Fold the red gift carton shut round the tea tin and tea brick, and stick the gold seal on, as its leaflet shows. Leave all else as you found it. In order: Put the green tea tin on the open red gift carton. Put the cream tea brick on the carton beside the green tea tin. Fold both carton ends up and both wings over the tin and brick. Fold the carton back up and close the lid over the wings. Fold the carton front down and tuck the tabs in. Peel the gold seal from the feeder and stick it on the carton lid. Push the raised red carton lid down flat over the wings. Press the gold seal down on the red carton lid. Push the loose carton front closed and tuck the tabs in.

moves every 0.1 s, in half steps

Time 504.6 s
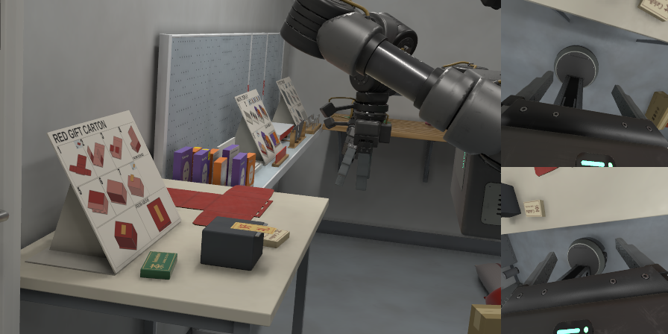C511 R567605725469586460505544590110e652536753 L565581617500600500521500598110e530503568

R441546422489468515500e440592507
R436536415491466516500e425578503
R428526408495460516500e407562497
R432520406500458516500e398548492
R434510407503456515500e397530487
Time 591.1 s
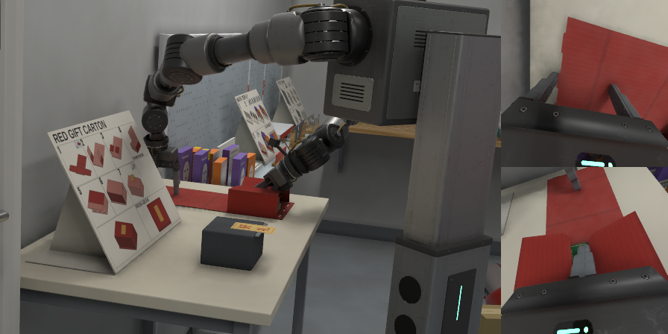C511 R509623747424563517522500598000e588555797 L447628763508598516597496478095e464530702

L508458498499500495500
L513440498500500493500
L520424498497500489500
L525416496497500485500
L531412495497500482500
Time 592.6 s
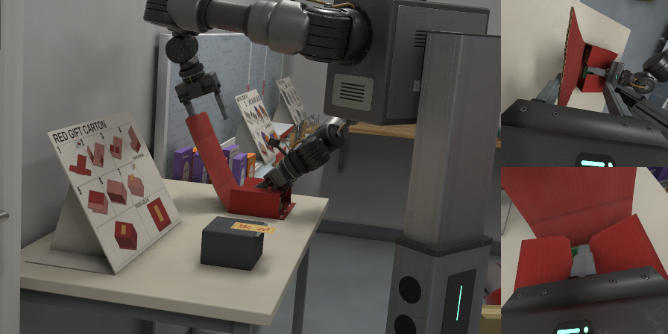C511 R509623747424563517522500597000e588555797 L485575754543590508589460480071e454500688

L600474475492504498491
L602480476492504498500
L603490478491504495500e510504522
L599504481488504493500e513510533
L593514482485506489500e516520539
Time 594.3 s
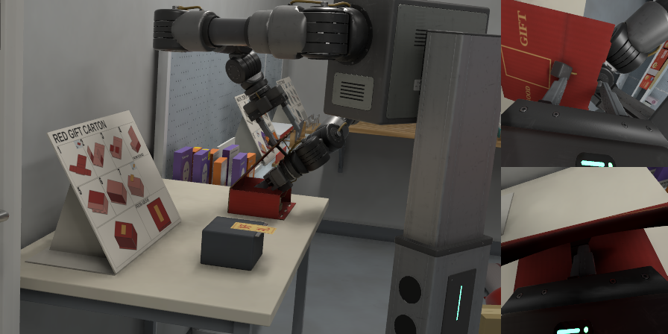C511 R509623747424563517522500597000e588555797 L533580743559580492578440482062e458514697

R522492499500494496500 L524514495497502501500
R552488490499486497500 L528520495498502503500
R585492484500476500500e526474538 L528524495500502504500
R608496481500464500500e557496545 L526526494500500507500
R613498484500458500500e599516552 L525526493502500508504
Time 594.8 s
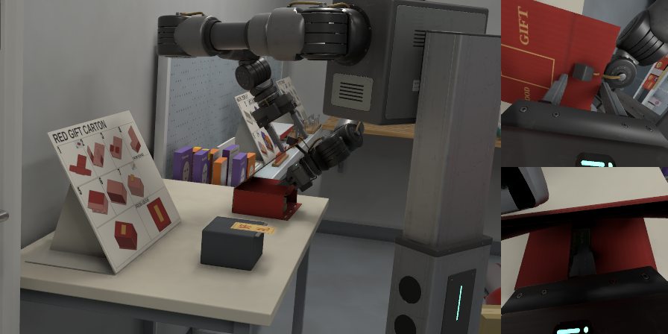C511 R525621744424564504505500600000e596552805 L539585741556582490580443482061e461518701

R613498491500450500500e631516557 L524526495503500511500
R612498502500446500500e645496561 L521526496502500513500
R602498531500442500500e646462563 L518528497502500513500
R590496561501442498500e639434559 L515528497503500511497
R581494579503442495500e623424548 L515534497503500511500
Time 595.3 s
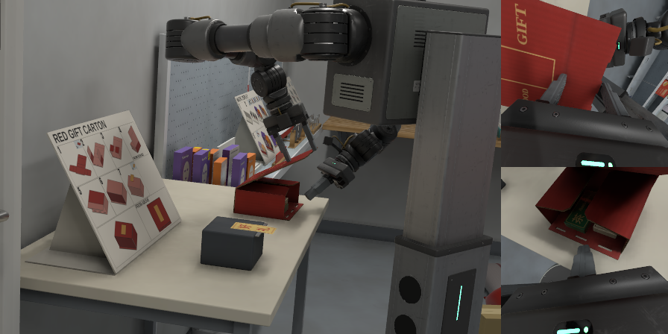C511 R552621749431565469458499591000e632547820 L544592740547588492586453481066e465520707

R575490582504444493500e595428532 L513542498503500511485
R560476583506448490500e554418526 L509556496503500511500
R541460577507454488500e514410524 L504566498503500511475
R515440550509468489500e486412520 L494566499
R495428516511480488500e470418515 L483554502501500505474
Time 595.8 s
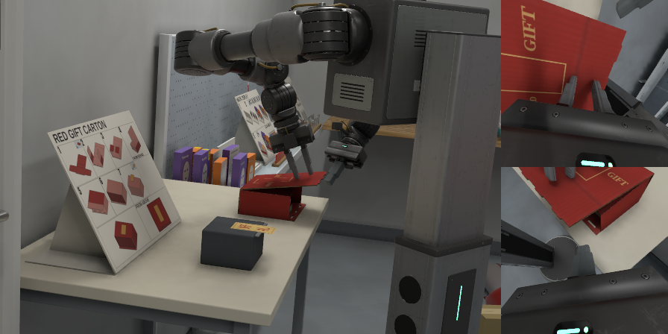C511 R566612768454572448425499566000e644526827 L546606740539592494590461479025e470528711

R476436477510492490500e448444507 L480538502
R463456451507500492500e431472500 L483526502501500503496
R457484434506506494500e418496494 L487516502
R455498430504510498500 L490508501500500500495
R461504440501510498500 L490508501
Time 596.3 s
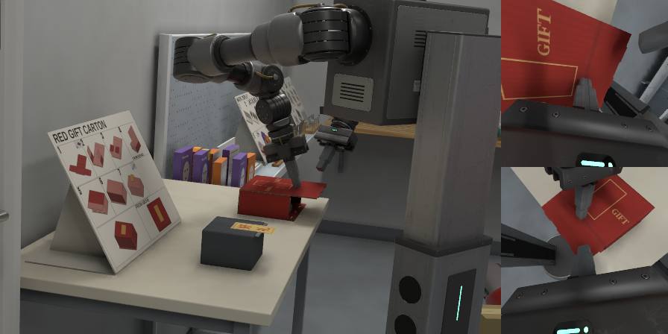C511 R557603756458578453425500566000e626520827 L543612741538592495590462479000e470531709

R471504458501508498500
R484502472 L495506501501498503500
R490502485
R496502495
L497506501
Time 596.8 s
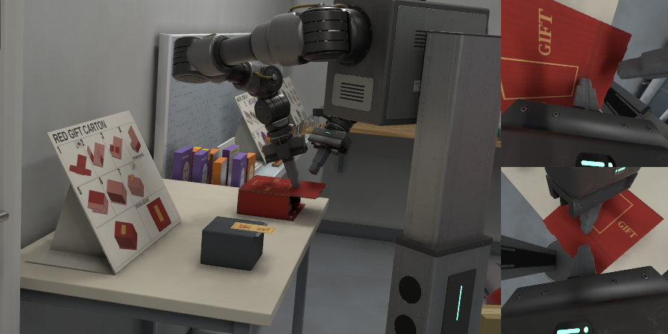C511 R553604749457578455428500569000e618522824 L542612741537593495590462479000e470531709

hold
hold
hold
R509506489500504500500
R518514476500506500500
R525518468500508500500
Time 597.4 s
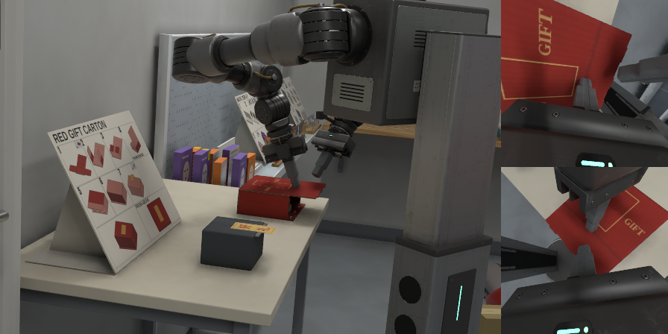C511 R555606745456578456429500571000e618525824 L542612741537593495590462480000e470531709

R522520469500508500500e496532491
R516520477
R510522487500502500500
R504524498500502500500
R500526500499502502500
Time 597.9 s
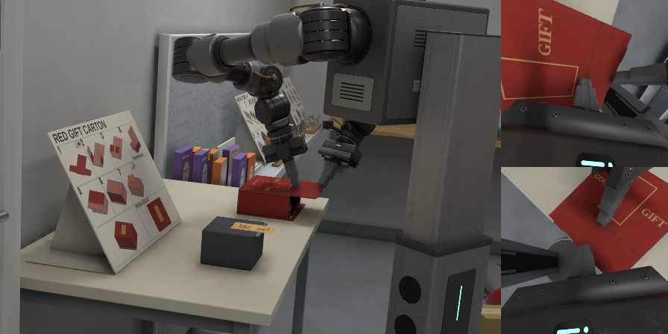C511 R558612741454578458432500573000e619533823 L542612741537593495590462480000e470531709

R497526501498504503500
R495524501496504502500
R492524502496506502500
R491522504496506502500 L497504501501500503520
R491518504498504503500 L506494501503500511500
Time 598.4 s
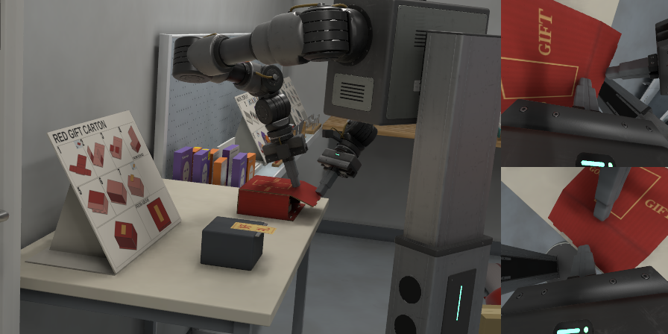C511 R557617741450576458435500576000e624540821 L542612741536593495591464480000e470531709

R494512503 L511484504505502519540
R499508502 L501482510505502524538
R499506502500502500500 L480482514505500524540
R496506502 L457490519503500523534
R496508502500502500500 L438498524504500521540e499468506
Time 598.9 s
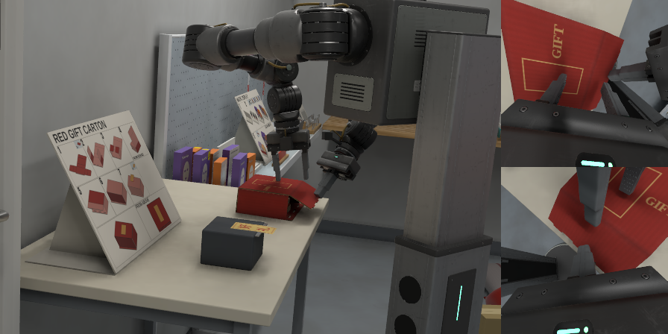C511 R556618741449575458436499577000e625543821 L537609744516599499596484478073e475524717

R494508503 L427502527505500519531e494470499
R496508502 L427504527504500516530e494468499
R496506502500502500500 L436510523500500507500e487478490
R497506501 L448518518499500495500
R497506501 L468524512497500485500
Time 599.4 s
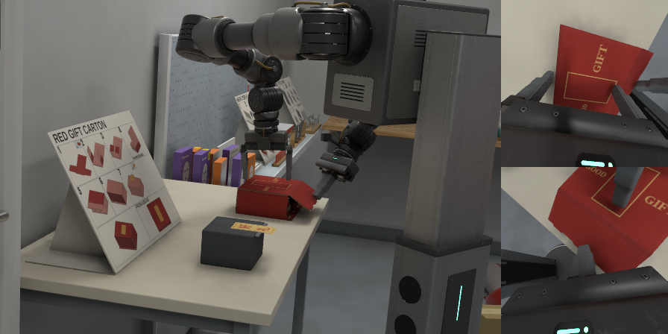C511 R556619742448574458437499578000e625544820 L521611750511599501597489477110e472518715

R496508502500502500500 L489528503495500476500
R496508502 L508518498497500482500
R496508502497502501500 L515508497
R491510504496502502500 L513502498
R483514506498504503500
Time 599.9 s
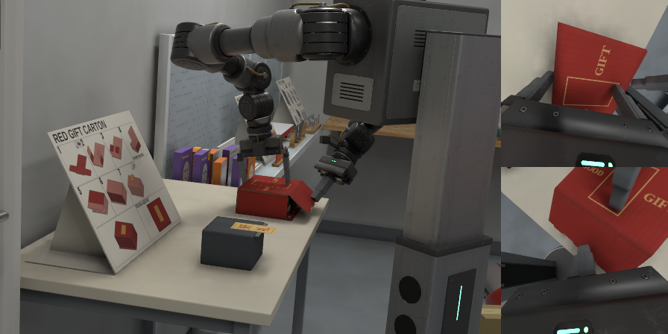C511 R554621742446573457438500579000e626546820 L522615750520598499595480478110e469523711

R474512506498506503500
R466508506 L503500499
R465502508e472494496
R468500507
R471500506
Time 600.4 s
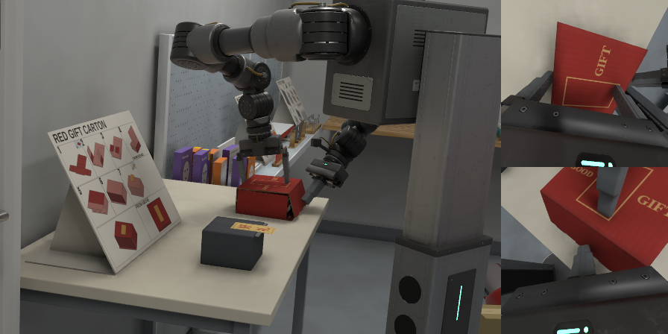C511 R548624744445572458440501580000e623547818 L522615750520598499595480478110e469523711

R476500505
R485500503 L505502499500500500500
R490502501 L505504499500500504500
R495504501 L505504499501500505500
R495502501 L505504499501500505500
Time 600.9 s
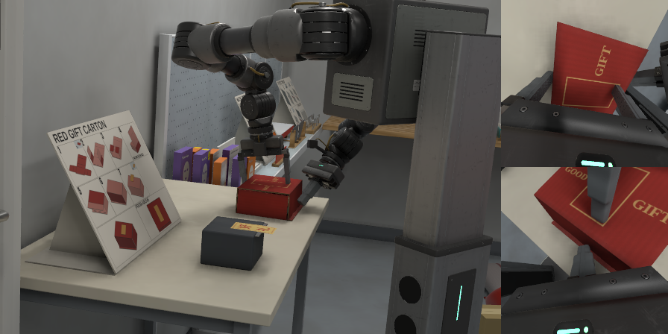C511 R546625744445572458440500580000e621547818 L522615750518598499596482478110e470523712

R496504500
R497506501 L503506499501500503500
R497508501
R499508502
R499506502
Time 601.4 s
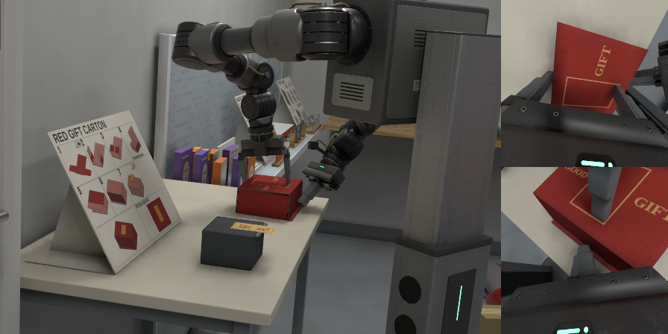C511 R546626744444571458440500580000e622548817 L522615750518598499596483478110e470523712

R499506502
R500506500
R502506501 L503506499
R502504501
R503502499
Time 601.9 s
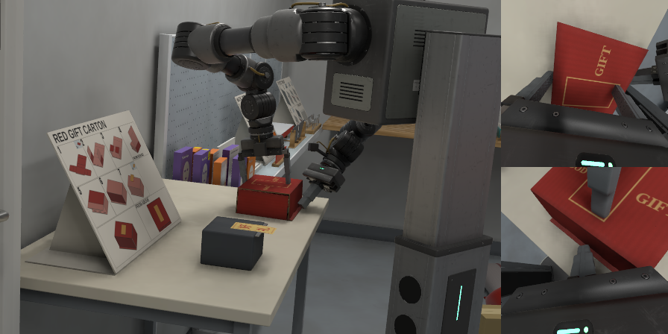C511 R546627744444572458440500580000e622549817 L522615750518598499596482478110e470523712

R508500498 L503506499501500505500
R513498498 L503508499502500508500
R514496499
R514496496 L502510501501500510500
R508498498 L500512500
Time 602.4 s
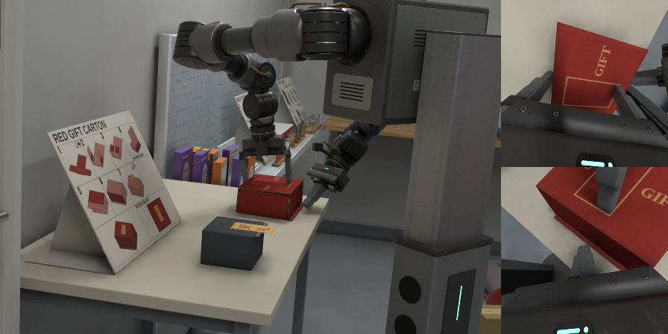C511 R550626743444572458440500580000e624549818 L523614750516599499596484477110e470522713

hold
hold
hold
R496496502
R494492503
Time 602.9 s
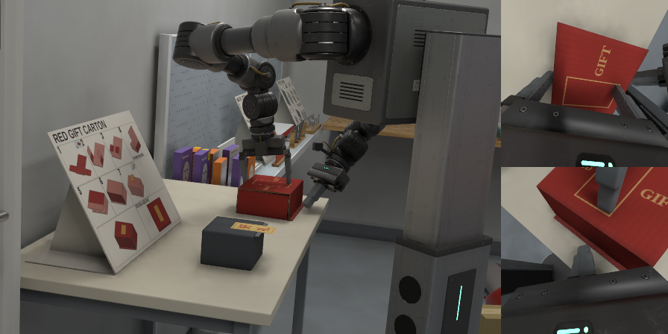C511 R549626743444572458440500580000e625549818 L523615750517599499596484477110e471522713

R492488502
R491490499
R493496500
R496502502
R496504502
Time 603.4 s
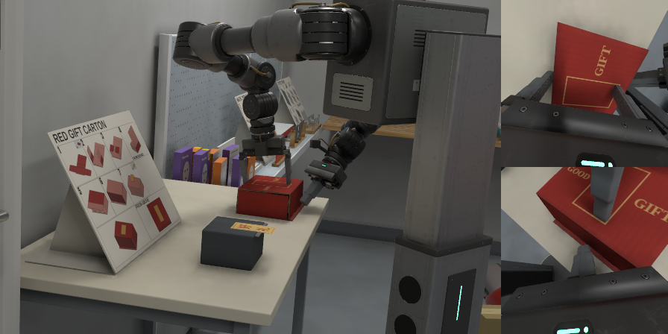C511 R547625744444572458440500580000e623548818 L523615750516599499596484477110e471522713

R497504501
R497504501
R496504502
R496504502
R497504501
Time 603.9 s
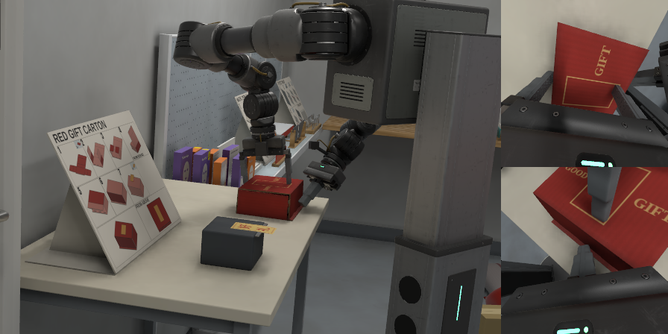C511 R547625744444572458440500580000e622549818 L523615750516599499596484477110e471522713

R495506501
R495506501
R494506503
R494508503
R500506500
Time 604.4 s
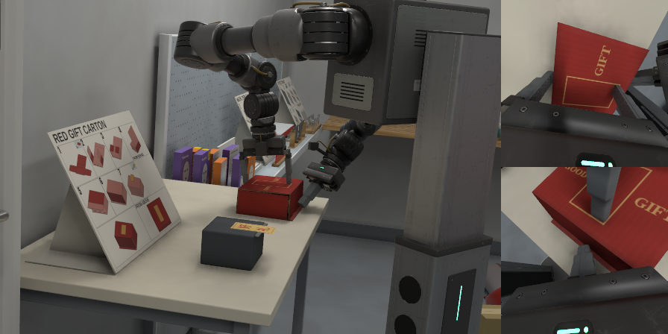C511 R546626744444571458440500580000e622549817 L523614750515599499596485477110e471522713

R507504500
R513502498
R514500499e505498503
R511500497
R505500499
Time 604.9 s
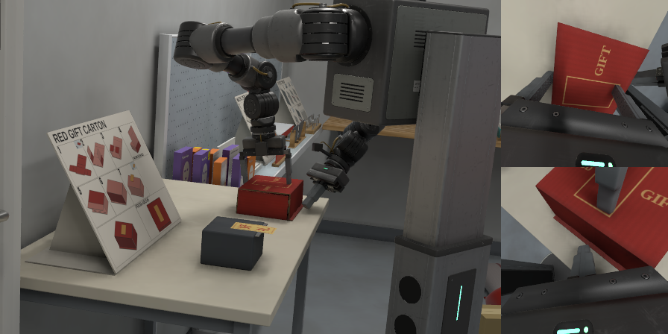C511 R549626743444572458440500580000e624549818 L523614750516599499596485477110e471522713

hold
hold
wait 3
R494496503
R488492505
R486490504
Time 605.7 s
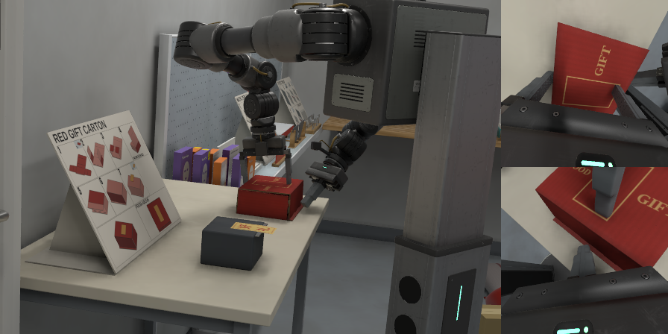C511 R548625743444572458440500580000e623549818 L523614750516599499596485477110e471522713

R487492502
R489496503
R494502503
R495504504
R494506503
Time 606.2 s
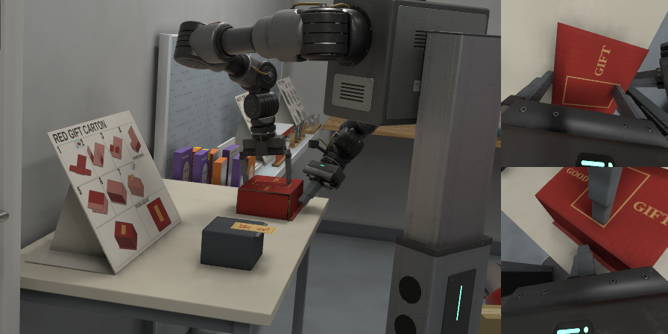C511 R546625743444571458440500580000e622548818 L523614750515599499596485477110e471522713

R494508503
R493510505
R491510504
R490510506
R490512506
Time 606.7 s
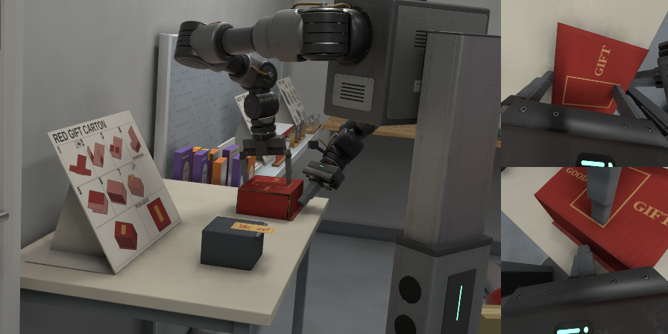C511 R546625744444571457439500580000e622548818 L523614750515599499596485477110e471522713

R488512505
hold
hold
R490510506
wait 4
R490508506
R490504506
R491502504
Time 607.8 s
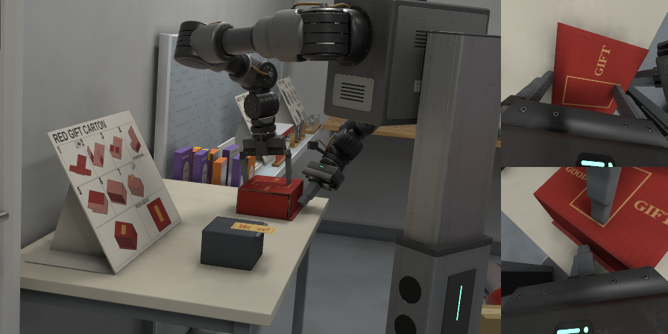C511 R546625743445571457439500579000e621548818 L523614750515599500596485477110e471522713

R491500504
R493496505
R493494505
R493494505
R494496503
R494498503
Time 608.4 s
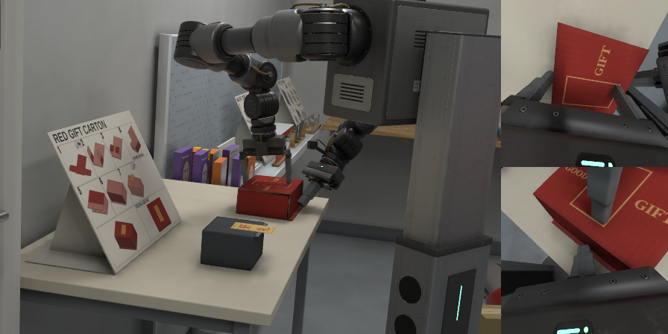C511 R546625744445572458440501580000e621548818 L523614750515599499596485477110e471522713

R494500503
R494502503
R495504504
R495506504
R495508504
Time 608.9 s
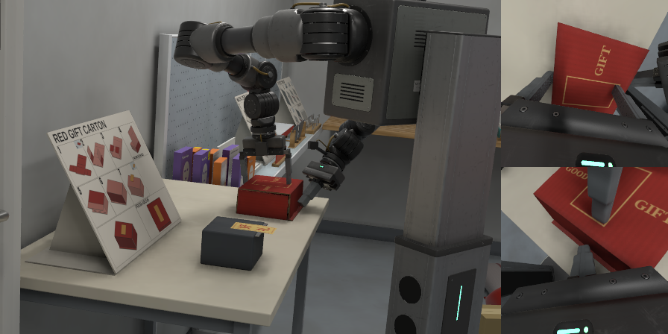C511 R546625744444571458440500580000e622548818 L523614750515599500596485477110e471522713

hold
R495508504
hold
hold
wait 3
R494502503 L501510498501500498500
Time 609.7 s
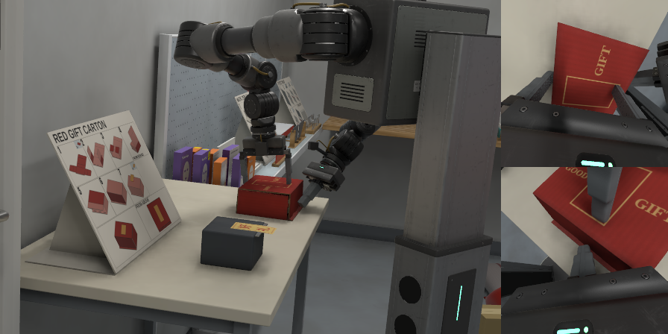C511 R546626744444571458440500580000e622549817 L523614750515599500596485477110e471522713

R493496505 L498506499500500493500
R491496504 L498506499499500495500
R489494503 L501504498499500497500
R492494502
R492494502
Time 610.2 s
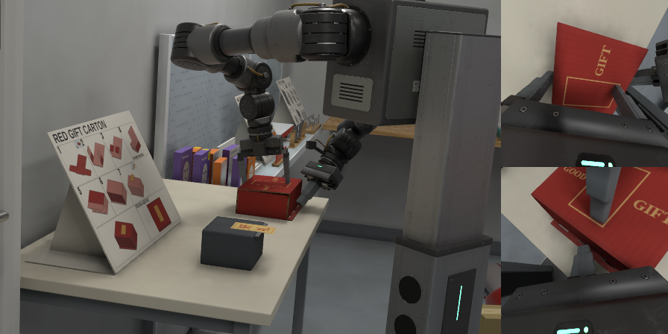C511 R545625744445572458440501580000e621548817 L522615750519598499596481478110e469523711

R492498502 L504504498501500503500
R494500503 L504506498501500505500
R495502501
R496502502
R497502501
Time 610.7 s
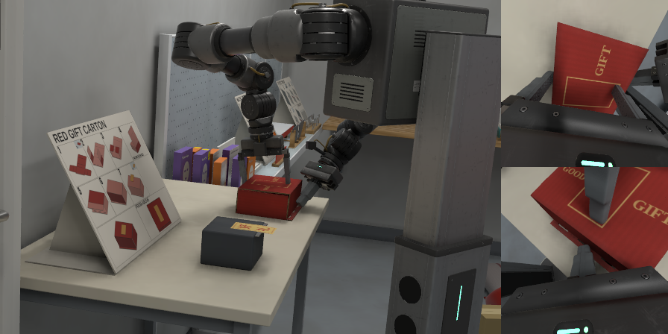C511 R545626744445572458440500580000e621548817 L522615750518598499596483478110e470523712

R499504502e498500499
hold
R500506500
R502506501
R502506501
